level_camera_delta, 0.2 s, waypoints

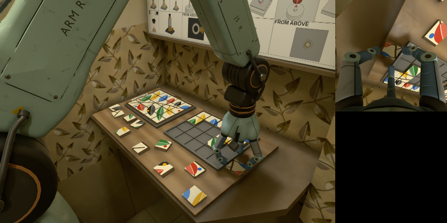R 150 440 461, 0 100 1, -59 -1 81, 56, tips 0 -36 147, 31 18 146, -31 18 147. Base. Camera 1294, -5 51 86, 100 9 0

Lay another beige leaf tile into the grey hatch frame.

R499505498499495500500t500500500i500499500m500500500 B500500500
